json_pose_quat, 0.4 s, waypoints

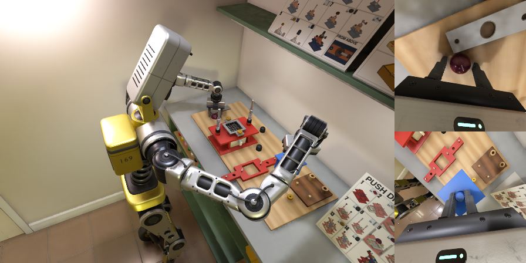R 498 -321 315, 15 27 -95, 86 -50 -1, 21. L 534 347 24, 0 0 -100, 86 -52 0, 60. Base. Camera -76 -742 987, 30 68 -66, 91 -41 0
{"right": {"position": [0.498, -0.321, 0.315], "rotation": [0.081, -0.856, -0.491, -0.136], "gripper": 0.021}, "left": {"position": [0.534, 0.347, 0.024], "rotation": [0.001, -0.871, -0.491, 0.000], "gripper": 0.060}, "base": [0.000, 0.000, 0.000]}

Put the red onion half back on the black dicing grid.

{"right": {"position": [0.498, -0.321, 0.316], "gripper": 0.011}, "left": {"position": [0.534, 0.347, 0.023], "gripper": 0.045}}
